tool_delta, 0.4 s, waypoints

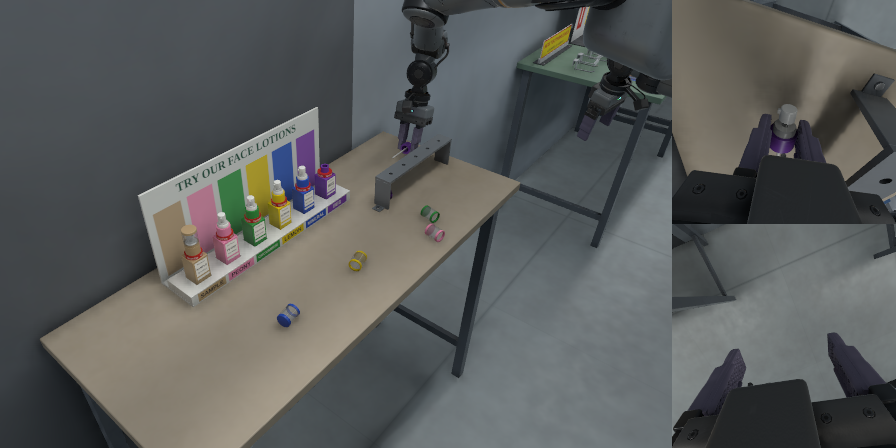R 698 678 1323, -2 98 20, 79 -11 61, 94. L 201 751 1351, -12 98 -18, 81 0 -58, 29. Base. Camera 1611, 0 60 80, 100 0 0

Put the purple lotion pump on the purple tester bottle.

R500498500 L449492473499544488490 B500500500
